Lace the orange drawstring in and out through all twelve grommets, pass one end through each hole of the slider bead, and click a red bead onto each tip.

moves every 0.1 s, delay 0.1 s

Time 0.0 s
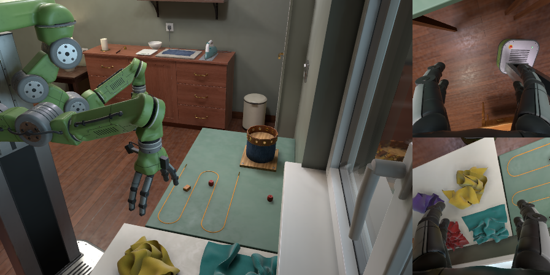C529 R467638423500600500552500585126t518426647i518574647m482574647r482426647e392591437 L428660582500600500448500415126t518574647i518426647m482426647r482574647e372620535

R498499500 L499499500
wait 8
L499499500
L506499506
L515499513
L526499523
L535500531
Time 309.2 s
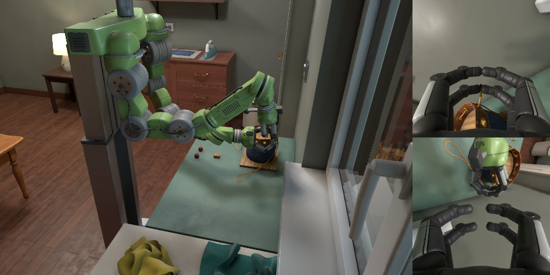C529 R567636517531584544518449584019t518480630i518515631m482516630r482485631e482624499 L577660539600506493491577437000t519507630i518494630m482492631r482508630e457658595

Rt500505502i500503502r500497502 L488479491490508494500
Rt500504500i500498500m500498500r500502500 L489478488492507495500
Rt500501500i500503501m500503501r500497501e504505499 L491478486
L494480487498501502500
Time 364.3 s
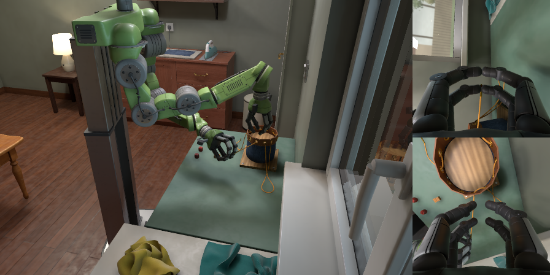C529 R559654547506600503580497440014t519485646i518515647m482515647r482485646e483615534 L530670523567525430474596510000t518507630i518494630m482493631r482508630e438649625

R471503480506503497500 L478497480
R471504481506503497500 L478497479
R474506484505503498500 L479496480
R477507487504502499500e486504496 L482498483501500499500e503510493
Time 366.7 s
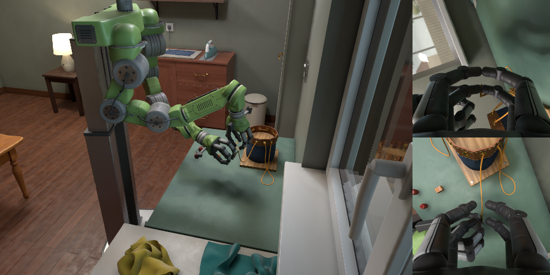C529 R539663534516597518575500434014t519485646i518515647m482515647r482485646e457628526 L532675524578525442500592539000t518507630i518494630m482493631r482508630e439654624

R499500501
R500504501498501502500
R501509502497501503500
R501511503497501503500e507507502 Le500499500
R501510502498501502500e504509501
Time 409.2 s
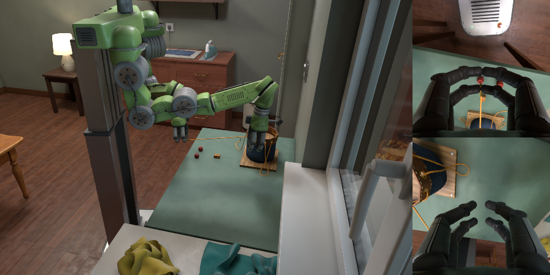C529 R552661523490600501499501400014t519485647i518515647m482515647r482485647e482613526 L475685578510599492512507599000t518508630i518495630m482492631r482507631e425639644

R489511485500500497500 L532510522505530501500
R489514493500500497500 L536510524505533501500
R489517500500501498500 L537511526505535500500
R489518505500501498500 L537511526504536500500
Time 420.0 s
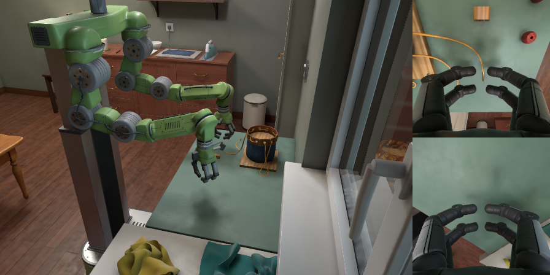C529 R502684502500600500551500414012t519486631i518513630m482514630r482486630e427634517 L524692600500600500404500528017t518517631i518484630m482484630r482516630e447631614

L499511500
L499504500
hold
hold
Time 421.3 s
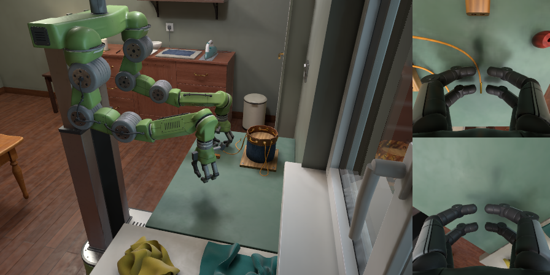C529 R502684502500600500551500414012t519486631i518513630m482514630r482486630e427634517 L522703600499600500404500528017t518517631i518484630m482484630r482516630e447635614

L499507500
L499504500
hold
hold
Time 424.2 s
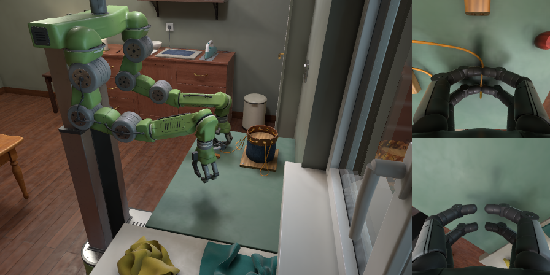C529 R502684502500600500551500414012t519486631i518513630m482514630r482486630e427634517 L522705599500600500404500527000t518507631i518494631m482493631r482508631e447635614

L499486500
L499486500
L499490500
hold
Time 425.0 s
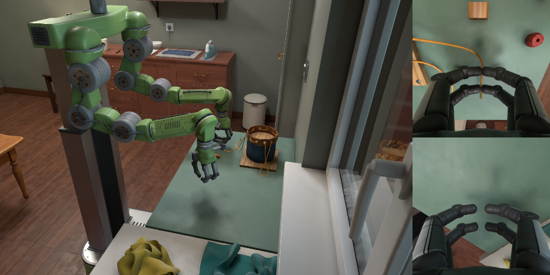C529 R502684502500600500551500414012t519486631i518513630m482514630r482486630e427634517 L522698599500600500404500527000t518507631i518494631m482493631r482508631e446633614

R501499511502480499500 L515480520501492500500
R502500513502473499500 L518476525502490500500
R502500516502468498500 L522470530502488500500
R502500518503466498500 L524468533502487500500
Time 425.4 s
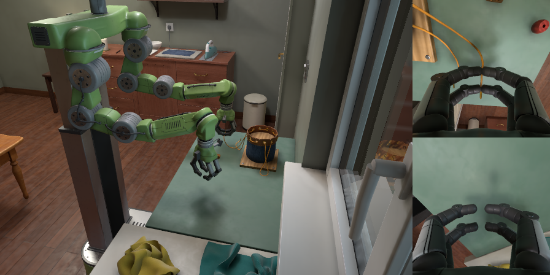C529 R503684507501600503575501434012t519486631i518514630m482514630r482486630e427635517 L529690608500600502401499515000t518507631i518494631m482493631r482508631e451629615

R502500518503465498500 L525467534502486499500
R503500518503464497500 L525467534503486499500
R503500518502464496500 L521470533503488500500
R503500518502464496500 L517475532502490500500
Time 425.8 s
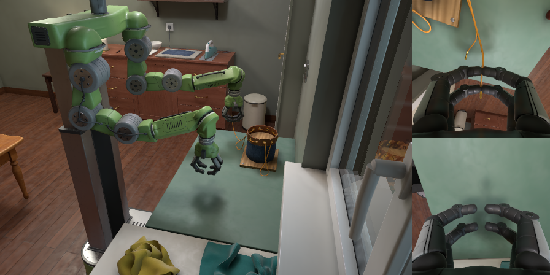C529 R504684514502600507598499479012t519486631i518514630m482514630r482486630e428637519 L539677622499600504400499496000t518507631i518494631m482493631r482508631e461622618

R502500518502465496500 L510482531502493499500
R502500518503465496500 L504487530501496499500
R502500518502465495500 L499492530
R502500518502464495500 L496496530501499500500
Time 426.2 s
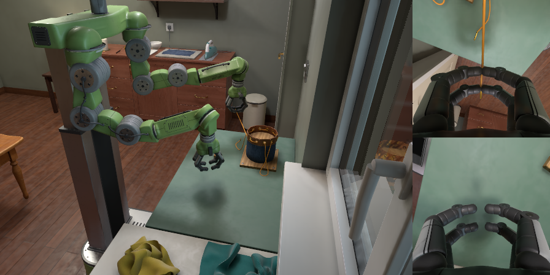C529 R506684522503599512596493529012t519486631i518514630m482514630r482486630e428639520 L543670635499600505401500487000t518507631i518494631m482493631r482508631e467617622

R502500518502464494500 L495497531
R503500517502465494500 L494497531
R503500518502465493500 L495497531
R503500518502465493500 L495497531
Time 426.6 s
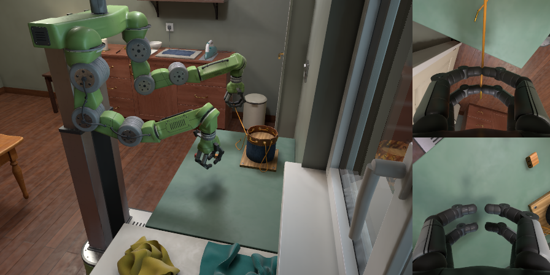C529 R507685529504599515573486567012t519486631i518514630m482514630r482486630e429641521 L542669646499600506401500487000t518507631i518494631m482493631r482508631e468616627

R502500518502465493500 L495497531
R502500518501465492500 L494497531
R502500518501465492500 L494497531
R503500518502465491500 L495496530
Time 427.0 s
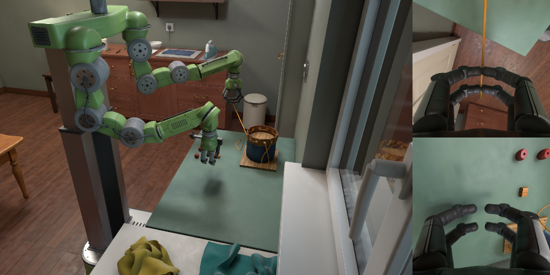C529 R509685537506598520524479595012t519486631i518514630m482514630r482486630e430643523 L540669661499600506401500487000t518507631i518494631m482493631r482508631e468616632

R502500517502465491500 L495496530
R502500517501466490500 L495497530
R502500517501466490500 L495497530
R503500518501466490500 L494497531
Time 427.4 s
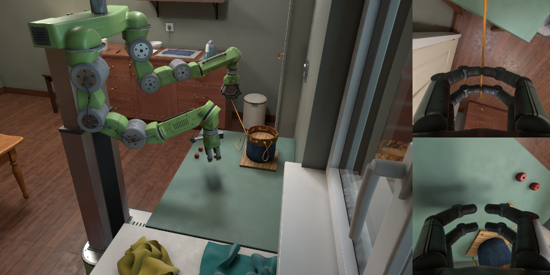C529 R510685545507597525474478594012t519486631i518514630m482514630r482486630e432646524 L539668673499600506401499487000t518507631i518494631m482493631r482508631e469615637

R503500517501466489500 L494497531
R502500517501466489500 L495496530
R502500517500466488500 L495496530
R502500517500467488500 L495496530
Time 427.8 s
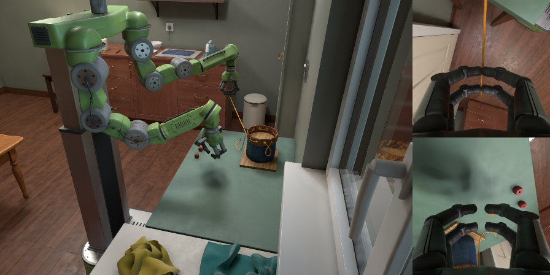C529 R512685552508595530430484570012t519486631i518514630m482514630r482486630e433648526 L537667686499600506401499487000t518507631i518494631m482493631r482508631e471614644

R502500516501469489500 L494497530
R502500514501472490500 L495497528
R501500511501479492500 L495497525
R500499507500486494500 L496497520
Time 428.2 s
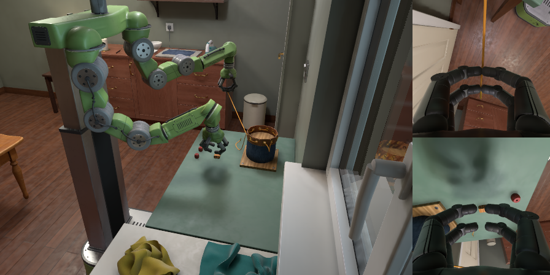C529 R513686559508594534406496534012t519486631i518514630m482514630r482486630e435649527 L535666699499600506401499487000t518507631i518494631m482493631r482508631e472612650

R499499503500492497500 L497498511
Re503509500 L498498503e503514504
Re503510500
hold
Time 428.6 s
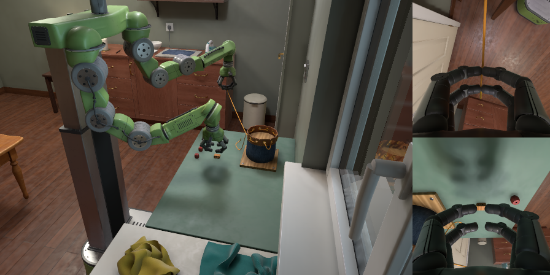C529 R513686561509593535403500524012t519486631i518514630m482514630r482486630e435650528 L535666703499600506401500487000t518507631i518494631m482493631r482508631e473613654

hold
hold
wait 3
R499499498 L498498498
hold
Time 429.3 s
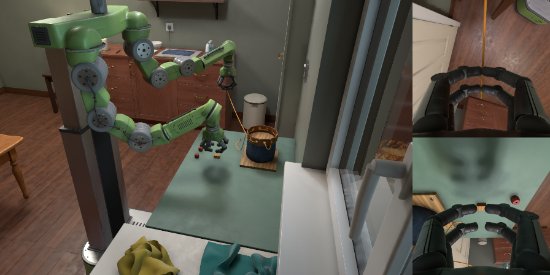C529 R513686561509593535403500525012t519486631i518514630m482514630r482486630e435652528 L535666703499600506401500487000t518507631i518494631m482493631r482508631e473615654

hold
hold
R499501500 L498498508
R499502501 L497498517
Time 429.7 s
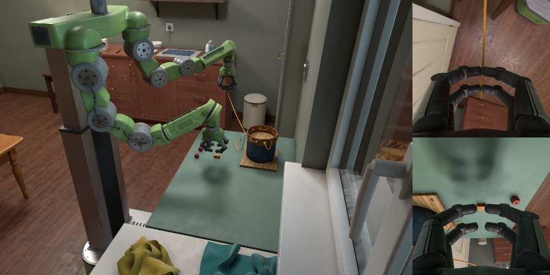C529 R513686560508593535403500525012t519486631i518514630m482514630r482486630e435652528 L534665703499600506401500487000t518507631i518494631m482493631r482508631e473615653

R499502502 L496497522
R499502502 L495498520500502500500
R499502501 L495500507500509500500
R499502500 L496502490500518500500
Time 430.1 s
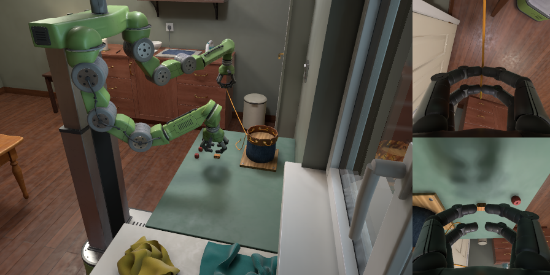C529 R514687561508593535403500525012t519486631i518514630m482514630r482486630e435652528 L533665711499600506401499489000t518507631i518494631m482493631r482508631e474613658

R499502500 L497505475500526501500
R499502500 L497506467499532502500
R499502501 L497508463499535502500i500517488
R500502501 L496508463499536502500
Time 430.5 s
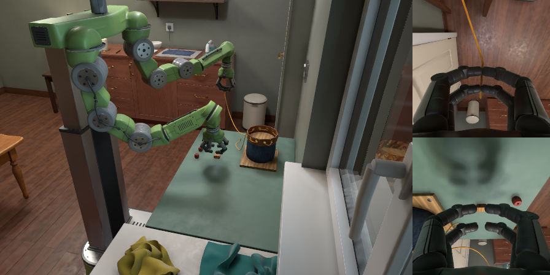C529 R514688562508593535403500525012t519486631i518514630m482514630r482486630e435652528 L533667703499600506402498521000t518507631i518494631m482493631r482508631e472618653

R500501502 L496509463499536502500
R499501501 L497509463499536502500
R499502501 L497509463498536502500
R499504501 L497508463499537502500
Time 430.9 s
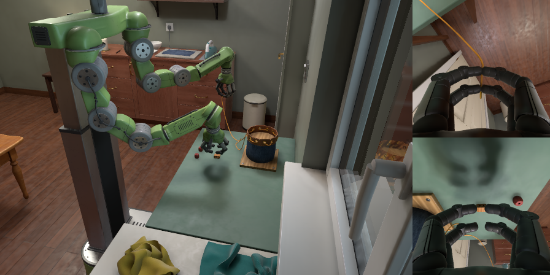C529 R514689562508593535403500525012t519486631i518514630m482514630r482486630e436652528 L532671688500600505425496566000t518507631i518494631m482493631r482508631e467625645

R500504502 L497508462499537502500
R500504502 L497508463499536502500
R500503503 L497508463499536502500
R499503503 L497509463499536502500
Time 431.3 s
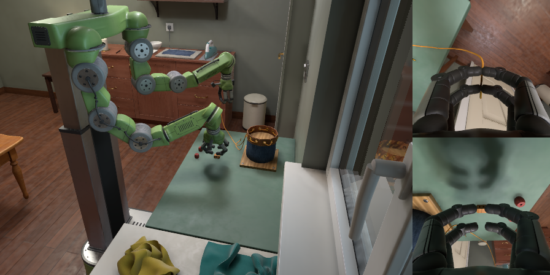C529 R514691563508593535403500525012t519486631i518514630m482514630r482486630e436653529 L531675671500600504475496597000t518507631i518494631m482493631r482508631e464631637

R499504502 L497509463499536501500
R499504502 L496508463498536501500
R499504502 L496508463498536501500
R500503502 L497508463499536501500
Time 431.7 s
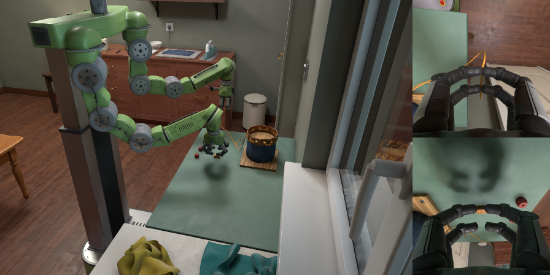C529 R514693565508593535403500525012t519486631i518514630m482514630r482486630e436653529 L530679656500600503526497596000t518507631i518494631m482493631r482508631e460636630

R500504502 L497509463499536501500
R500504502 L497509463499536501500
R499504502 L497508463499536501500
R499503502 L497508463499536501500
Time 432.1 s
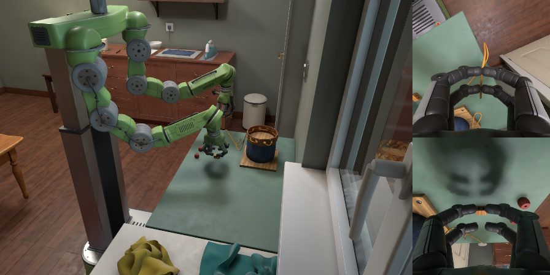C529 R515695566508593534403499525012t519486631i518514630m482514630r482486630e436653530 L529683641500600502570498571000t518507631i518494631m482493631r482508631e456640625

R500502502 L497508463499536501500
R500501501 L497509463499536500500
R499501501 L496509462499537500500
R499502501 L496508463499536500500
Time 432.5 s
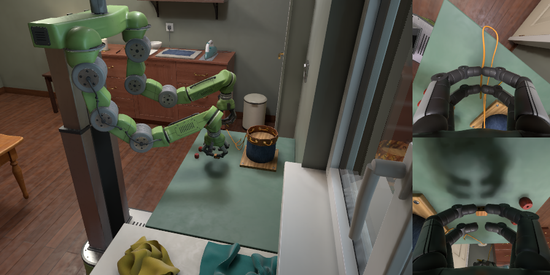C529 R515696567508593535403500525012t519486631i518514630m482514630r482486630e436653530 L529687626500600502596499527000t518507631i518494631m482493631r482508631e454644620

L497507465499534500500
R499501501 L497508467499530500500
R499502501 L495512468500521500500
R499502501 L493515468500511500500
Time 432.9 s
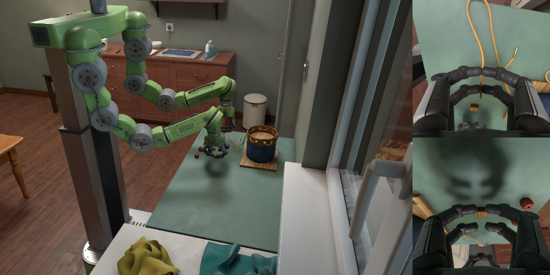C529 R515696567509593535403500525012t519486631i518514630m482514630r482486630e436654530 L528690613500600501599500485000t518507631i518494631m482493631r482508631e453647616

R499502501 L492517468
R499502501 L491517470499501500500
R499502501 L492515475
R500501501 L494512480
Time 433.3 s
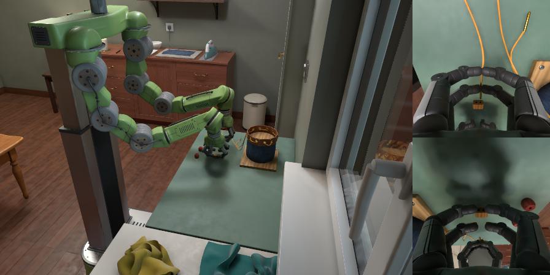C529 R515698568508593535403500525012t519486631i518514630m482514630r482486630e436654530 L525698599500600501597500475000t518507631i518494631m482493631r482508631e451650613

L496506489
L497502495
hold
hold
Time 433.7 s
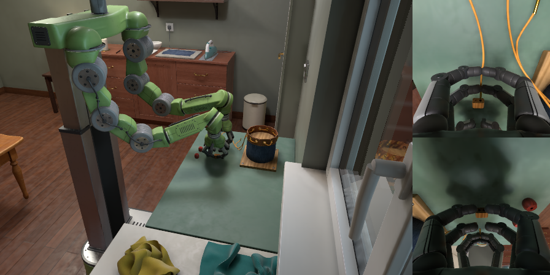C529 R515698568508593535403500525012t519486631i518514630m482514630r482486630e436654530 L524700595500600501597500475000t518507631i518494631m482493631r482508631e450652612

L499500500
hold
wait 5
L500499500
hold
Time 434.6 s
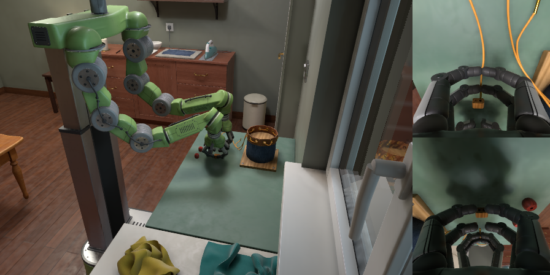C529 R515698568508593535403500525012t519486631i518514630m482514630r482486630e436654530 L524700595500600500597500475000t518507631i518494631m482493631r482508631e449652612

Le501506500
hold
R499500500
R499504502500500499500 L498502497
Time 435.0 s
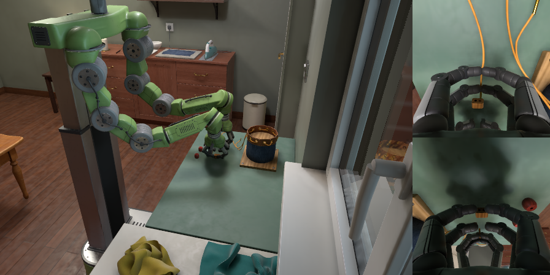C529 R515698568508593535403500525012t519486631i518514630m482514630r482486630e436654530 L524700595500600500597500475000t518507631i518494631m482493631r482508631e450652612

R499509504 L497507493501500499500
R500512505 L496510490
R500512505 L495511489502500499500
R500509503 L496508489
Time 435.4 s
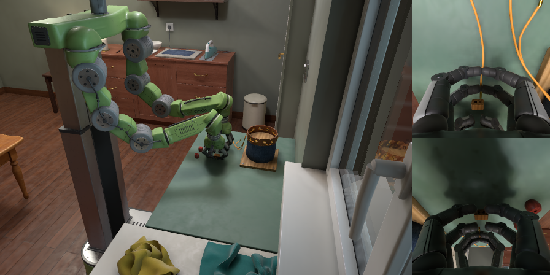C529 R516701569509593535403500525012t519486631i518514630m482514630r482486630e435654531 L523702593501600501597500475000t518507631i518494631m482493631r482508631e449653611

R499507501 L496505491
R499504500 L498502494
L498501497
hold
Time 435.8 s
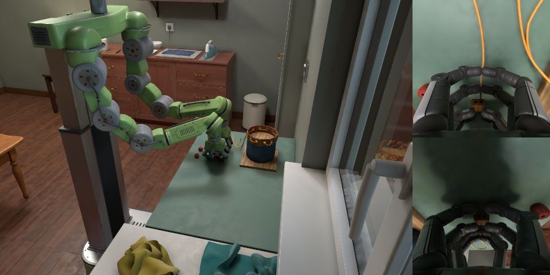C529 R516704570509593535403500525012t519486631i518514630m482514630r482487630e435655531 L522706589501600503597500475000t518507631i518494631m482493631r482508631e448654610

Rr500499501 L499499499
R499502500m500501501
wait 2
L499500496
Rm500501502 L499500493499501501500
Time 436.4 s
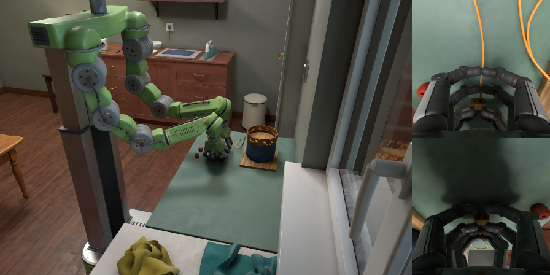C529 R516704570510593535403501525012t519486631i518514630m482514630r482487630e435655531 L522706589501600503597500475000t518507631i518494631m482493631r482508631e448654610

Rr500498502 L498500492
L497500492
Rm500502502 L496500491
L496499490
